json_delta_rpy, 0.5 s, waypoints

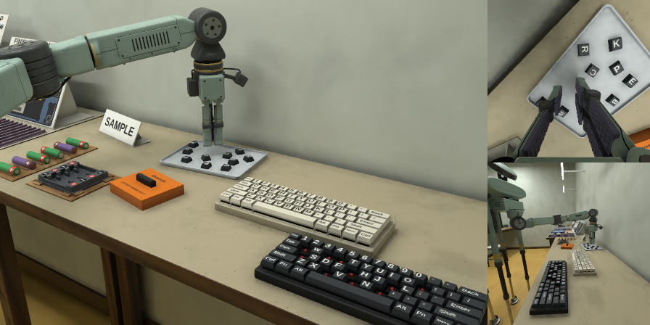R 829 191 45, 1 1 -100, -43 -90 -1, 21. Base. Camera 190 -694 436, 59 71 -39, 77 -64 -1

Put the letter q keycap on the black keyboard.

{"arm": {"position": {"x": -20.6, "y": -17.0, "z": 1.9}, "rotation": {"roll": 3.4, "pitch": -1.7, "yaw": -41.2}}, "base": {"forward": -0.1, "left": 0.1, "turn_left": 0.0}}
